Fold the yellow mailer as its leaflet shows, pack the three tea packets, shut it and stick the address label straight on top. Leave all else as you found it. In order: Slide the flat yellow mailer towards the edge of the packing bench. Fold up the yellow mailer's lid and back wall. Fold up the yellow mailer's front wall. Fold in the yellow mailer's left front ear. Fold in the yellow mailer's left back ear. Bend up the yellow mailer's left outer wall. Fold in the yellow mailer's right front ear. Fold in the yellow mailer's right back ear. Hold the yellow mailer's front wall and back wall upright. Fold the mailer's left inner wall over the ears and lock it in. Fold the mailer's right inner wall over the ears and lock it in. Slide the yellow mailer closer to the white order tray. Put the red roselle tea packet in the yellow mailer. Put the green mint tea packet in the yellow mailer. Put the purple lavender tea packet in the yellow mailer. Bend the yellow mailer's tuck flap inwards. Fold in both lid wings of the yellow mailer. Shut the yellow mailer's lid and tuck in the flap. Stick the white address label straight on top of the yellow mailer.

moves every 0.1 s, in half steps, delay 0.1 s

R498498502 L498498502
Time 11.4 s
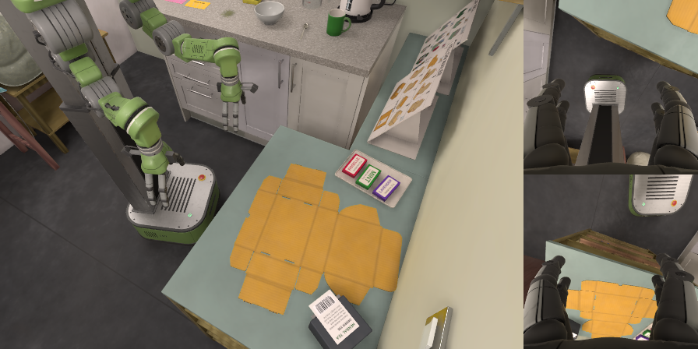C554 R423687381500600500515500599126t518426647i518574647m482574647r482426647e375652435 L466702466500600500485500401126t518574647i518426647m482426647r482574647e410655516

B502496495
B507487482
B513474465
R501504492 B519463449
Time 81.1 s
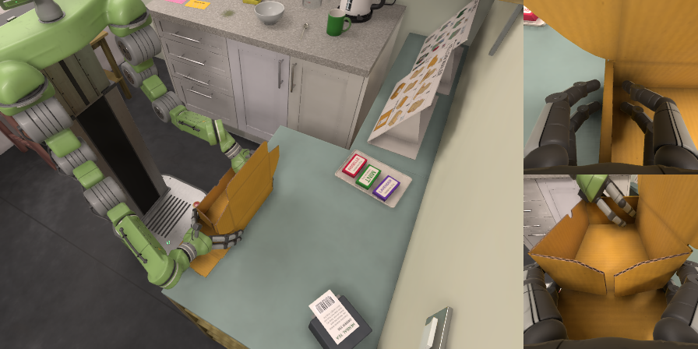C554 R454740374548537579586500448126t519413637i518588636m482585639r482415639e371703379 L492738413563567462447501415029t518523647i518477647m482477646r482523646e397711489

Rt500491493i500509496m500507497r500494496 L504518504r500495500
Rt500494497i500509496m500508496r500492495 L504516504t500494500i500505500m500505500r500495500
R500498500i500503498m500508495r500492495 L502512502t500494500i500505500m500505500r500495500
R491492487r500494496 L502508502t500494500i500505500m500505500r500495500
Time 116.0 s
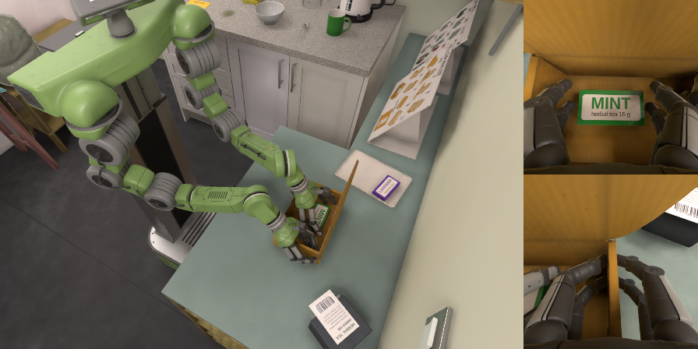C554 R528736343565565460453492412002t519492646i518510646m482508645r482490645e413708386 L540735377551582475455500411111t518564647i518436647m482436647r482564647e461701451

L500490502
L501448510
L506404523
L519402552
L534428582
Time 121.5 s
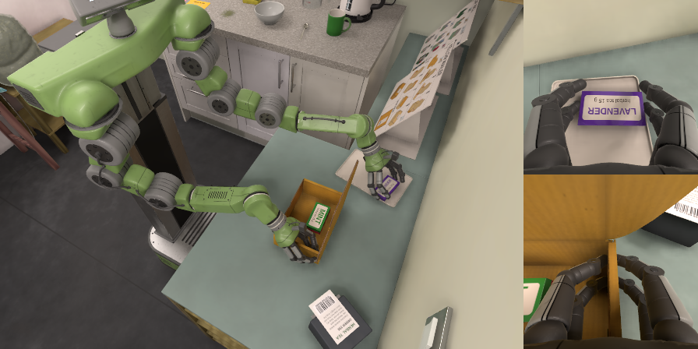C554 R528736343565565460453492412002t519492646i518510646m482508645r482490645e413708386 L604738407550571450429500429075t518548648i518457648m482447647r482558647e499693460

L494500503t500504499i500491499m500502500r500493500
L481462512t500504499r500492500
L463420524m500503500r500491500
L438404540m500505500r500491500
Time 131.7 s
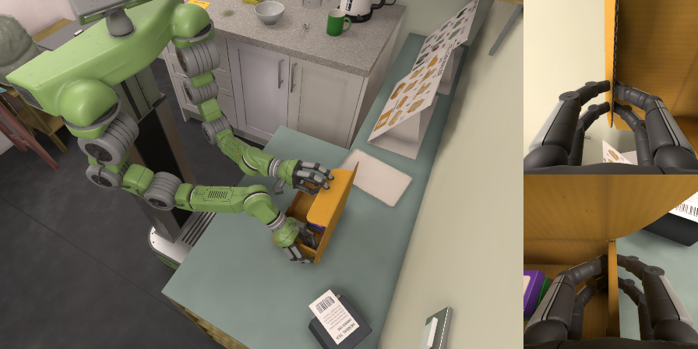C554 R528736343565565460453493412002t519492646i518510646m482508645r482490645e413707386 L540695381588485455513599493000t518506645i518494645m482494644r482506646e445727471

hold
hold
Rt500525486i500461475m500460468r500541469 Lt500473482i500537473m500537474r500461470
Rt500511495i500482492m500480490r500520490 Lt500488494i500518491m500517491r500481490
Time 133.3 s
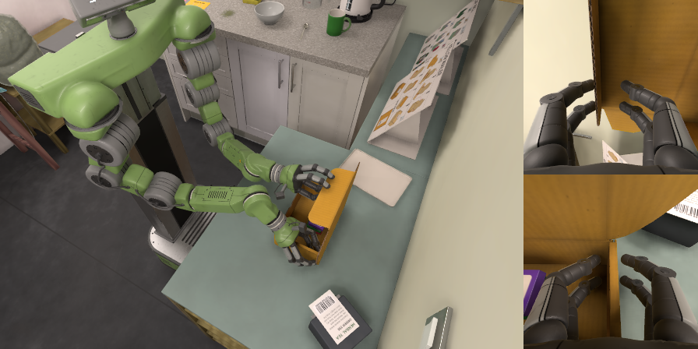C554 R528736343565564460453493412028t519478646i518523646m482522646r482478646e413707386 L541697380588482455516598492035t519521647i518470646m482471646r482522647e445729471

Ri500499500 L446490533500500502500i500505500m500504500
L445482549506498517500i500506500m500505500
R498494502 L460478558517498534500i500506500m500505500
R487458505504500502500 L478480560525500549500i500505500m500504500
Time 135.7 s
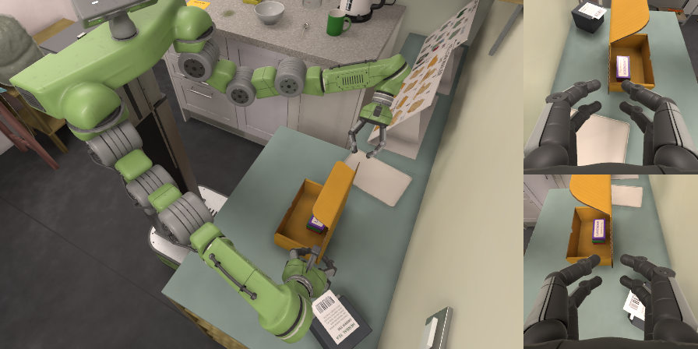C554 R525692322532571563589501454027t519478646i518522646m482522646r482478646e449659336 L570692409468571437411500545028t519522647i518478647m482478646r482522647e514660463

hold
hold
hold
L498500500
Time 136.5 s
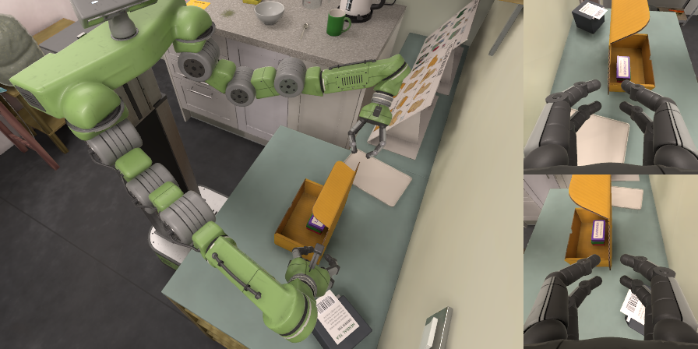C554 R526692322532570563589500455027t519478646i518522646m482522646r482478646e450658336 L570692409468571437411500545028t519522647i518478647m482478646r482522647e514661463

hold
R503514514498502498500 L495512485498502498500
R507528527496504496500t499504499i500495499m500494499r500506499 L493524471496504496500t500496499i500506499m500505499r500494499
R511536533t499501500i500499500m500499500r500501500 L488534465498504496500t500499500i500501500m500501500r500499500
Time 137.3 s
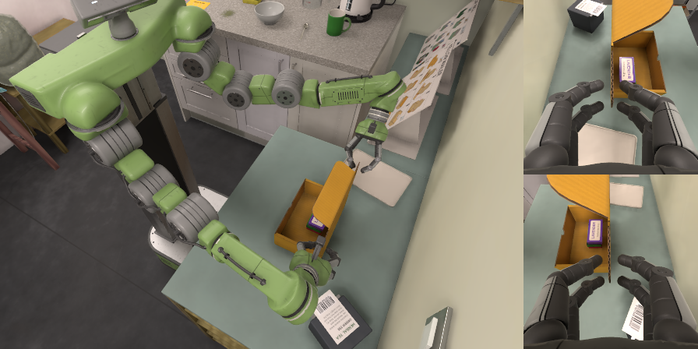C554 R529701330534571562588498453022t518481646i518519646m482518646r482481646e450669341 L567701400468571437412502547022t519520646i518481646m482481646r482519646e513669459

R501506508t500499500
Rm500501500
L498498502
hold
hold
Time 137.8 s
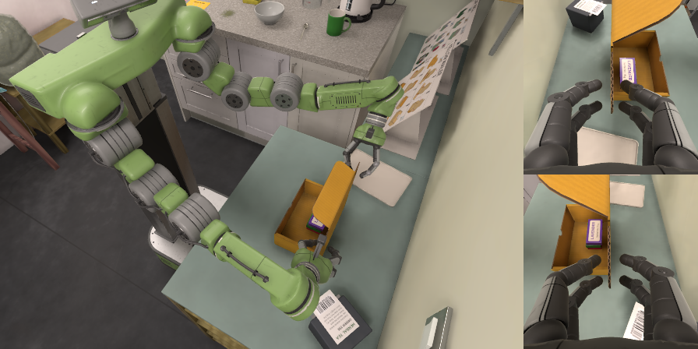C554 R530703332534571562588498453026t518479647i518521647m482521647r482479647e450671343 L566703398468571437412502547025t519521647i518479647m482479647r482521647e512671458

Rt500503500i500497500m500496500r500503500 Lt500496500i500503500m500503500r500497500
Rt500505500i500495500m500494500r500505500 Lt500494500i500505500m500505500r500495500
Rt500505500i500494500r500505500 Lt500494500i500505500m500505500r500495500
Rt500505500i500494500m500494500r500505500 Lt500494500i500505500m500505500r500495500
Rt500505500i500494500m500494500r500505500 Lt500494500i500505500m500505500r500495500
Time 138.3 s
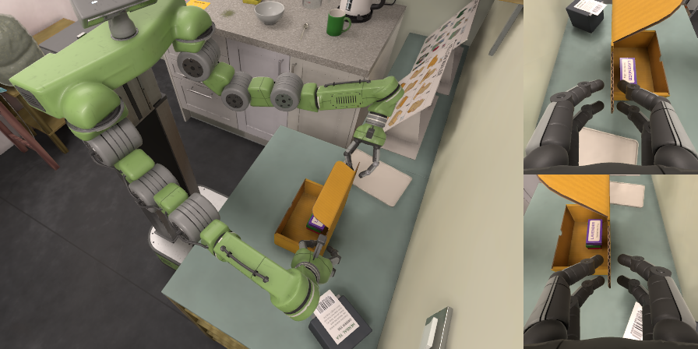C554 R530703332534571562588498453017t518483647i518517647m482516647r482483647e450671342 L566703398468571437412502547016t519516647i518483647m482483647r482517647e512671458

Rt500505500i500494500m500494500r500505500 Lt500494500i500505500m500505500r500495500
Rt500505500i500494500m500494500r500505500 Lt500494500i500505500m500506500r500494500
Rt500505500i500494500m500494500r500505500 Lt500494500i500505500m500506500r500494500
Rt500505500i500494500m500494500r500505500 Li500505500m500506500r500494500
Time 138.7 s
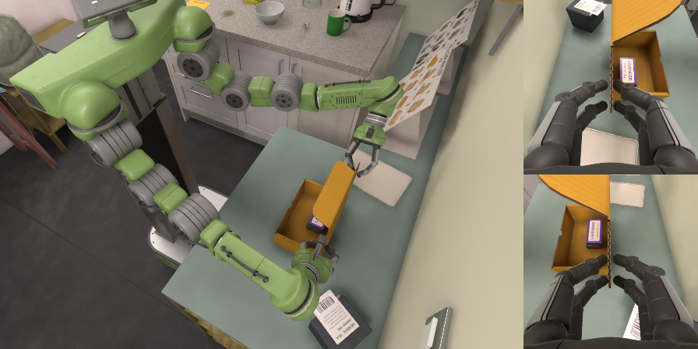C554 R530703332534571562588498453005t518489647i518510647m482510647r482488647e450671342 L566703398468571437412502547004t519509647i518489647m482488647r482511647e512671458

Rt500505500r500505500 Lt500499500i500501500m500506500r500495500
Rt500507497i500489495m500489495r500510496 Lt500486492i500519490m500519490r500482490
Rt500519488i500471481m500471481r500529482 Lt500473482i500536475m500535475r500466475
Rt500530478i500457464m500457464r500542466 Lt500465474i500545462m500545461r500456461
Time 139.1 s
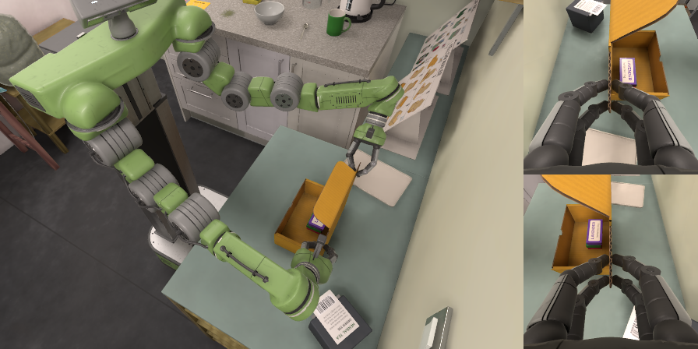C554 R530703332534571562588498453000t518492647i518508648m482507648r482491647e450671342 L566703399468571437412502547000t519506647i518491647m482492648r482507647e512671458

Rt500532476i500455460m500455460r500544462 Lt500467475r500457463
R494496501500504498500i500456462m500456462r500543464 L496498504500496500500t500468476i500544464r500458465
R487498507500524498500 L487498507500476500500
R479498512500544500500t500531478 L479498510500456500500
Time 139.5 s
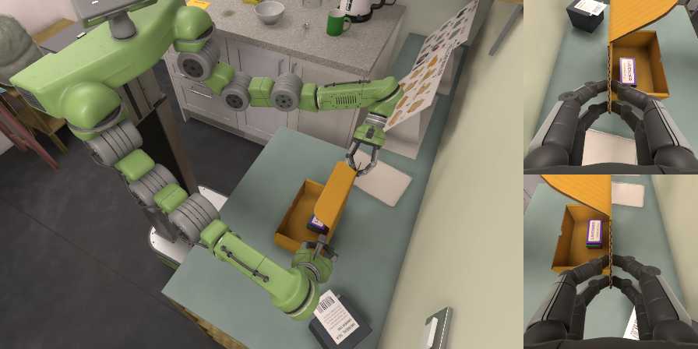C554 R530703332535571562588498453000t518494645i518506646m482505646r482493646e450672343 L566703398469571436411502546000t519504646i518492646m482493646r482505645e511672458

R474498517502556500500e467542527 L471498511498444500500e425586522
R476498520502558498500e469518527 L471498509498442502500e424582518
R480498522500558498500 L471500505498442502500
R483500524500560496500 L474500501498444502500
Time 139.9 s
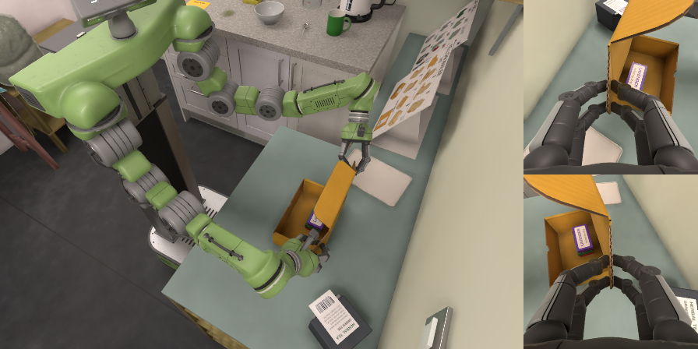C554 R527703334553571546566499425000t518494645i518506646m482505646r482494645e438682353 L562703400493570429401502512000t519504646i518492646m482493646r482505645e497687462

R485502525502558498500 L474500497498444502500
R489500525502558498500r500542466 L474500495498442502500
R493500525502558498500 L475500491498442502500
R495500528502556498500 L475500491498442502500
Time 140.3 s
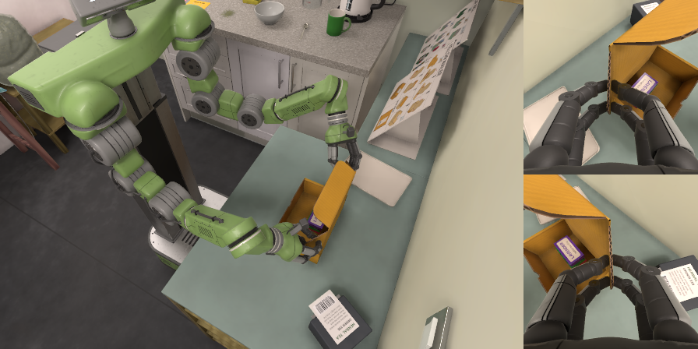C554 R525703338568570520530498405000t518494645i518506646m482506646r482494645e426693367 L557703399522570432404502471000t519504646i518492646m482493646r482505645e481698464

R497500526502556498500 L477500488496442502500
R499500526502558498500 L477500486496442500500
R501500526502558496500 L480500484498444500500r500459467
R504498524502558496500 L482498482498444502500
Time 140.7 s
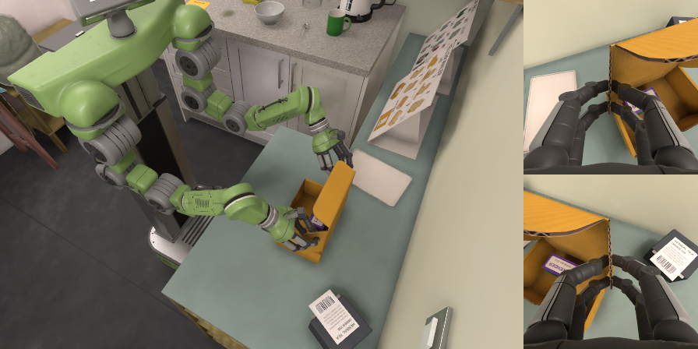C554 R524703343571570491489498401000t518494645i518506646m482506646r482494645e419697378 L553703397548569446424501435000t519504646i518493646m482493646r482505645e468703462

R507498525504558498500 L484500480498442502500e483504468
R508500523502554496500 L484500480496446498500
R494508519496534483500 L481508494489466487500
R478514518487512471500 L473516509483488474500
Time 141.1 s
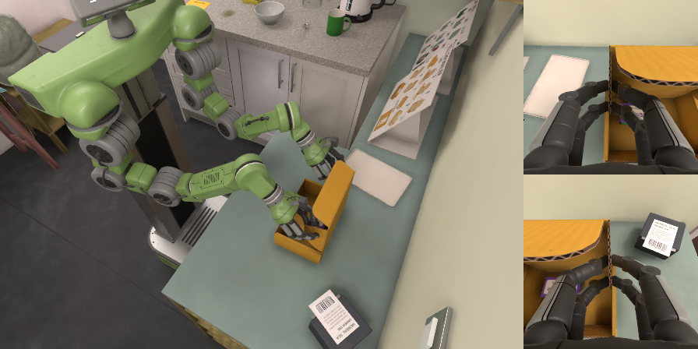C554 R526703347563569464451500413000t518494645i518506646m482506646r482494645e421698384 L551703394565569468455501411000t519504646i518493646m482493646r482505645e463704456

R466522519483500466500 L468522519479498468500
R466524517482498464500 L468524521479502466500
R471528513482498464500 L474528517482502464500
R475532509482498464500 L478532516482502464500
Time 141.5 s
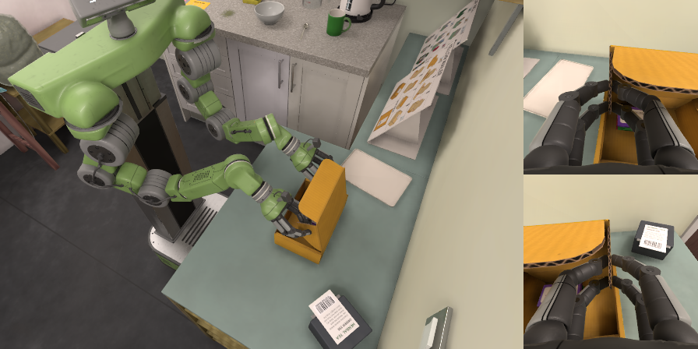C554 R521706350574549454447502415000t518494645i518505646m482505646r482494645e405708389 L545706396579549464460498408000t519504646i518493646m482493646r482505645e451715467

R477534510481498466500 L478534514481502466500
R477534510481500466500 L480534516482502464500
R477536508482500464500 L480536514482500464500
R481536506481498466500 L483534512481502466500
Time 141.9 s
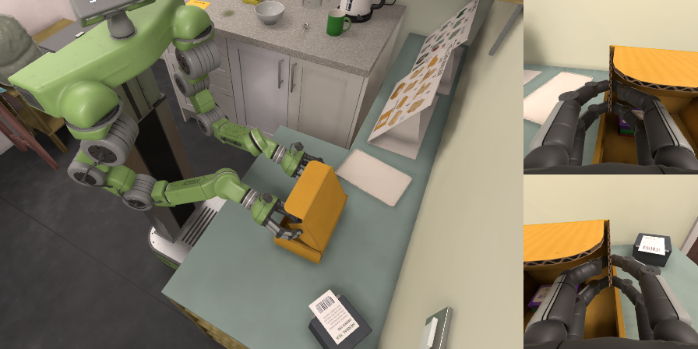C554 R516712352583524450448503415000t518493646i518505646m482505646r482494645e390716391 L541712398588523458458497409000t519505646i518493646m482493646r482505645e439722480

R489524505488498479500 L489524507488502479500
R496512502
R500504500500500496500
hold
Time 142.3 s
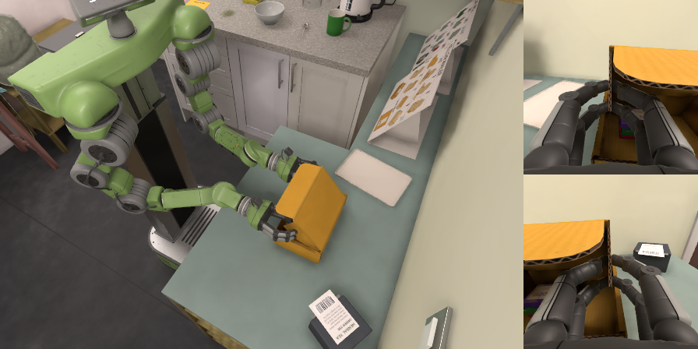C554 R514716354586506450449503414000t518494645i518505646m482505646r482494645e384722391 L539716400590506456457497410000t519504646i518493646m482493646r482505645e434726485

hold
hold
Ri500457463m500456462r500541467
hold
L502500500
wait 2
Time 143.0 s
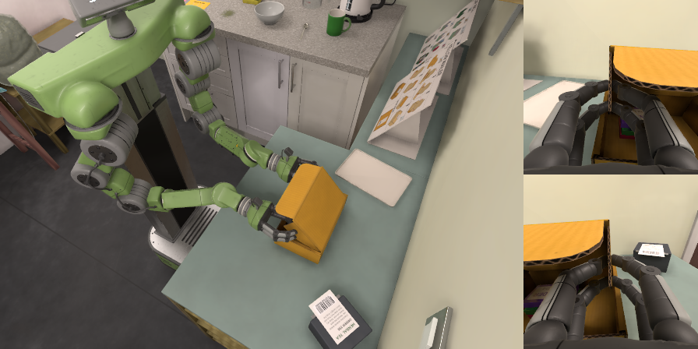C554 R514716354586505450449503414000t518494645i518505646m482505646r482494645e384722391 L539716400590506457457497410000t519504646i518493646m482493646r482505645e434726485

R498500500
hold
Lt500482490i500525485m500526484r500477486
L498500502t500499500i500501500m500501500r500499500
L496500502t500501500i500499500m500499500r500501500
L496500502t500501500i500499500m500499500r500501500
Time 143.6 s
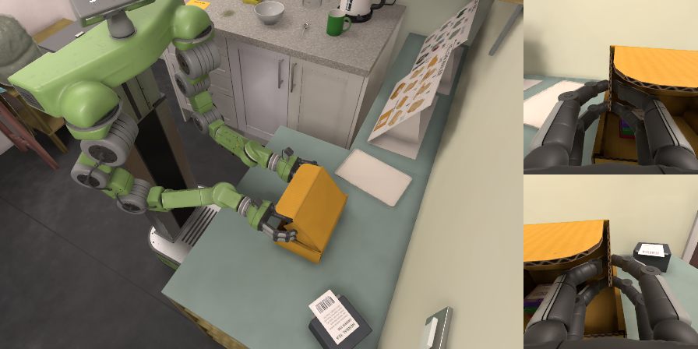C554 R514716354586505450449503414000t518493645i518505646m482505646r482494645e384722391 L539716400590506457457497410000t519506647i518491646m482491647r482506646e434726485

L496500502t500501499i500499499m500500499r500501499
L496500502t500502499i500499499m500499499r500502499
L479498510500502498500t500510499i500492499m500493499r500509500
L449498527504506496500t500515500i500484500m500486499r500515501
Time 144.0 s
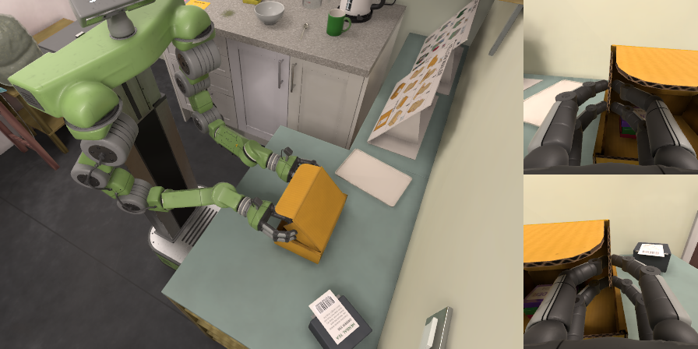C554 R514716353586505450449503414000t518494645i518505646m482505646r482494645e384722391 L538716400590506457457497410003t519508646i518489646m482488647r482508645e434726486

L427498541506508497500t500518501i500481501m500480499r500519502
L423500548t500518501i500481501m500481500r500520501
L435494544507504509500t500516500i500484500m500484500r500518500
L455482530517508528500i500491500m500491500
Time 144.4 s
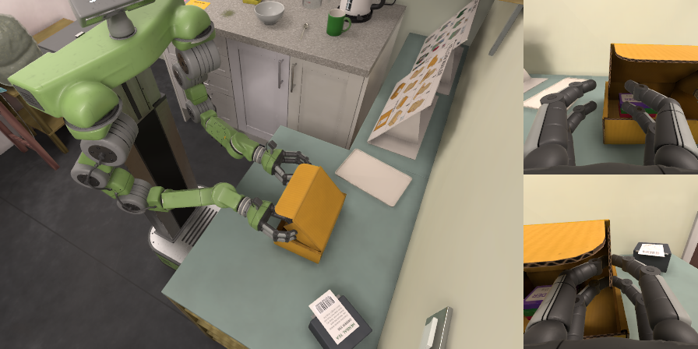C554 R514716353586505450450503414000t518494645i518505646m482505646r482494645e384722391 L524717408588507453453500412045t519530647i518469646m482468646r482529647e426723498

L466472517526516541500
L465462506530524545500
Re500502500 L460450500530532545500e505464452
L455430487523544532500e521490434
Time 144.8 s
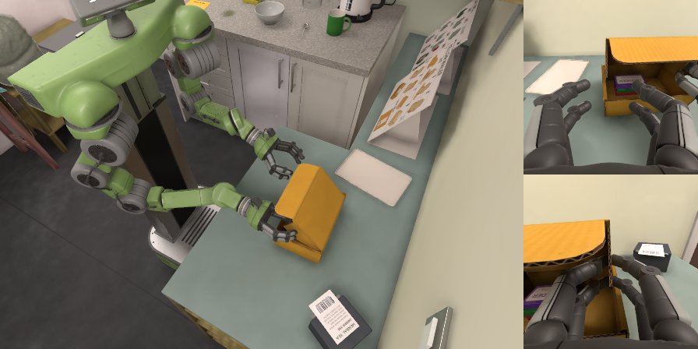C554 R514716354586505450449503414000t518494645i518505646m482505646r482494645e384722391 L516711412575539447442501418059t519538646i518463646m482462646r482538646e422714501

L454414475516554518500e540506422
L460414462508560505500e560512422
L469428451502558496500e565500432
L483456432491550485500
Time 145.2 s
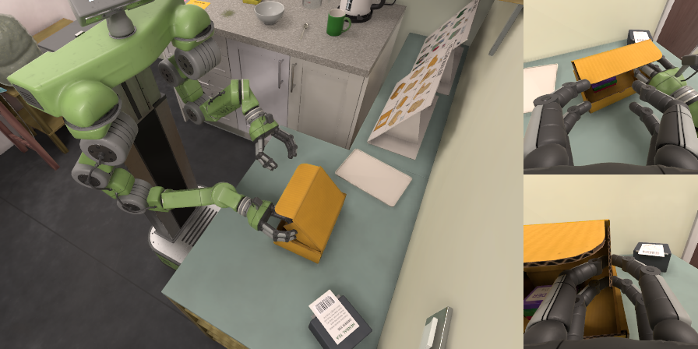C554 R514716354586505450449503414000t518494645i518505646m482505646r482494645e384722391 L506695406547552429416502446059t519538646i518463646m482462646r482538646e429713487

L494484419482542478500
L503508416480536476500
L506520422482530480500
L508534441487518489500
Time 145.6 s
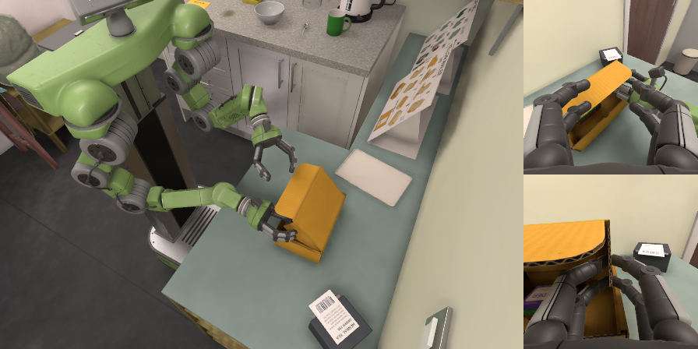C554 R514716354586505450449503414000t518494645i518505646m482505646r482494645e384722391 L505692389531538413405512471059t519538646i518463646m482462646r482538646e437716480

L506542462
L504530482
hold
L500502498
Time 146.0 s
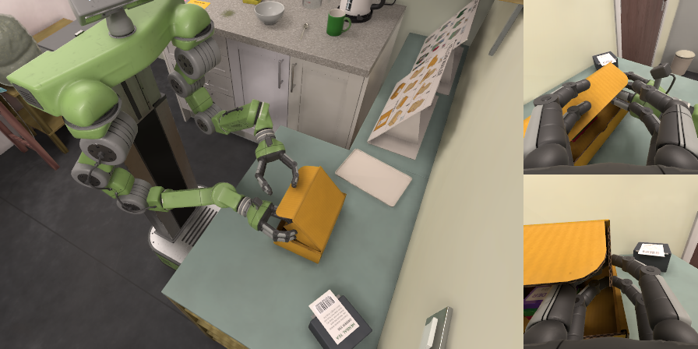C554 R514716354586505450450503414000t518494645i518505646m482505646r482494645e384722391 L506698382527534410404514476059t519538646i518463646m482462646r482538646e439719479

Lm500501501
Rt500525484i500465475m500463473r500533478 L500502498500500500500
Rt500509495i500486493m500486493r500513494
R496500500t500499500i500500501m500500501r500500501 L498500500
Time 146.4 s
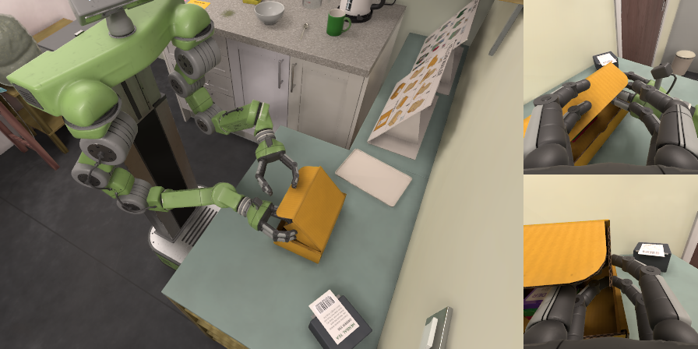C554 R514716354586505450450503414000t518493646i518506646m482505646r482493646e384722391 L506698382528533410404514476059t519538646i518463646m482462647r482538646e439720479

R496500502t500499500i500501500m500501500r500499500
R496500504t500499499i500501499m500501499r500499499
Rt500499499i500502499m500501499r500498499
R491500505t500495500i500507499m500505499r500495500
